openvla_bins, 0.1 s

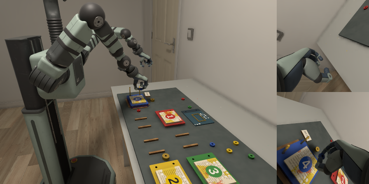R 16 -10 989, 2 92 39, 92 -17 35, 7, tips 15 25 90, 15 51 91, 5 38 53, -9 36 47. L 58 -182 1285, 2 92 39, -98 9 -17, 17, tips 14 -19 90, 14 -60 91, 6 -36 63, -8 -34 56. Base. Camera 469, -2 -92 -39

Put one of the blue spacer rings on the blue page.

128 121 140 128 128 128 0 128 128 128 128 128 128 128 128 128 128 128 128 128 128 128 128 128 128 56 128 128 128 128 128 128 128 128 128 128 128 128 128 128 128
